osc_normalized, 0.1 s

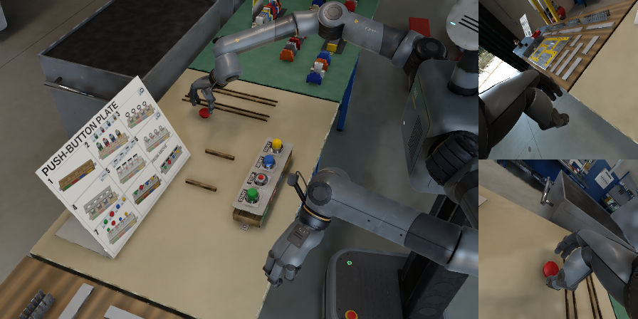R 756 -232 48, 3 -2 -100, 83 -55 3, 52, tips 17 12 123, 27 81 125, 6 81 125, -13 40 66. L 435 427 147, 0 0 -100, -57 -82 0, 40, tips 17 -19 123, 26 -75 125, 6 -76 124, -13 -41 66. Base. Camera 455 949 991, 10 -70 -71, -99 -15 0

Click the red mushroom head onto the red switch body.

[-0.007, -0.001, -0.030, 0.000, 0.000, 0.000, -0.09, 0.000, 0.000, 0.000, 0.000, 0.000, 0.000, 0.000, 0.000, 0.000, 0.000, 0.000, 0.000, 0.000, 0.000, 0.000, 0.000, 0.000, 0.000, 0.17, 0.000, 0.000, 0.000, 0.000, 0.000, 0.000, 0.000, 0.000, 0.000, 0.000, 0.000, 0.000, 0.000, 0.000, 0.000]
